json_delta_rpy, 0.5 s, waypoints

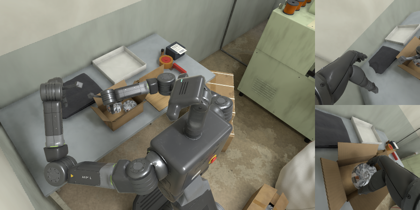R 539 -7 960, -1 0 -100, 66 -75 0, 85, tips 14 -3 125, 24 97 126, 6 97 125, -10 43 56, -22 41 51. L 573 232 1207, 18 -9 -98, -92 34 -20, 96, tips 15 12 123, 21 -106 124, 4 -106 125, -13 -107 122, -28 -104 102. Base. Camera -232 426 2049, 44 -45 -78, -68 -74 5

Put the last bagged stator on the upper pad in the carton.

{"right": {"position": {"x": -0.2, "y": -0.5, "z": -77.8}, "rotation": {"roll": 0.3, "pitch": -0.3, "yaw": -0.9}, "grip": 0.73, "thumb": {"thumb_x": 0.1, "thumb_y": 18.7, "thumb_z": 1.9}, "index": {"index_x": -0.9, "index_y": -7.1, "index_z": 1.5}, "middle": {"middle_x": 0.0, "middle_y": -12.7, "middle_z": -1.2}, "ring": {"ring_x": -0.2, "ring_y": 0.3, "ring_z": -0.2}, "little": {"little_x": 0.4, "little_y": 0.0, "little_z": 0.0}}, "left": {"position": {"x": 0.1, "y": -0.3, "z": -0.1}, "rotation": {"roll": 0.3, "pitch": 0.3, "yaw": 0.1}}, "base": {"forward": -0.1, "left": 0.7, "turn_left": 0.0}}
